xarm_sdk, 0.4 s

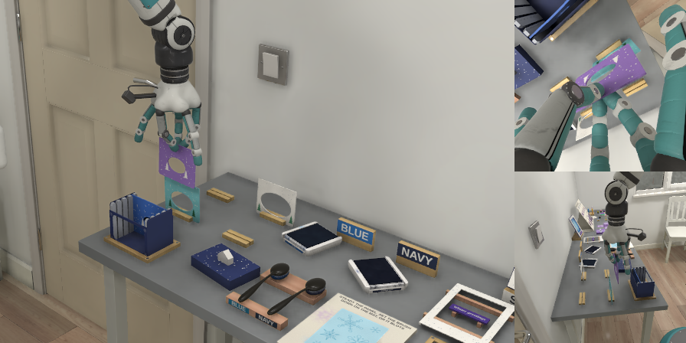R 567 -8 194, 4 1 -100, 98 22 4, 1, tips 0 -6 146, 90 -29 145, 6 7 148, -6 8 147, -89 -29 145. Camera -200 -1191 772, 59 70 -41, 78 -63 4
arm.set_servo_cartesian([566.7, -8.1, 194.1, 177.5, -0.2, 102.5])
arm.set_gripper_position(5)
arm.move_thumb(0.0, -6.1, 146.3)
arm.move_index(89.8, -29.1, 144.8)
arm.move_middle(5.9, 7.3, 147.9)
arm.move_ring(-6.3, 7.6, 146.8)
arm.move_little(-88.6, -29.0, 144.8)

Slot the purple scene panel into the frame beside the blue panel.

arm.set_servo_cartesian([482.1, -35.2, 198.7, 176.9, -0.2, 102.1])
arm.set_gripper_position(0)
arm.move_thumb(0.0, 2.8, 141.0)
arm.move_index(90.0, -29.3, 144.8)
arm.move_middle(-1.5, -1.6, 141.3)
arm.move_ring(-0.3, 0.8, 141.8)
arm.move_little(-88.6, -29.1, 144.7)
